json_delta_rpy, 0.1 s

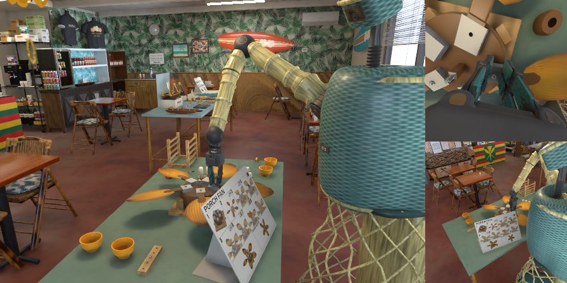R 542 -389 894, 0 0 -100, -88 47 0, 22. Base. Camera 752 984 1491, -14 -95 -27, -99 15 -2

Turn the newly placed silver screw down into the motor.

{"arm": {"position": {"x": 1.1, "y": -0.5, "z": 0.0}, "rotation": {"roll": 0.0, "pitch": 0.0, "yaw": 4.4}}}
